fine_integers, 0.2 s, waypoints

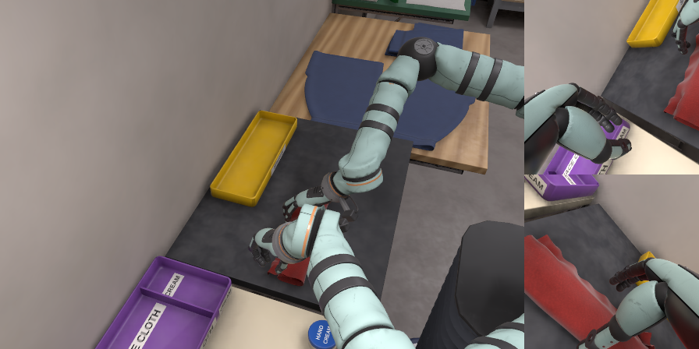R 517 30 916, 0 0 -100, 100 7 0, 76, tips 12 -5 105, 18 84 105, 3 84 105. L 526 219 1002, 0 0 -100, -95 33 1, 19, tips 13 -24 104, 18 -55 106, 4 -55 105. Base. Camera 340 679 1695, 29 -67 -68, -92 -39 -2
51735,2978,91573,-21353,-22997,-11,7637,1219,-541,10468,1783,8351,10533,339,8361,10523,52603,21946,100176,18230,-25569,-96,1870,1268,-2362,10417,1781,-5474,10551,365,-5510,10476,0,0,0

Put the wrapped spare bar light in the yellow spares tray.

51854,3067,90518,-21434,-23084,-38,7625,1226,-537,10470,1776,8345,10536,344,8383,10521,52601,21976,100160,18231,-25567,-95,1913,1305,-2320,10402,1779,-5479,10550,367,-5515,10472,0,7,0
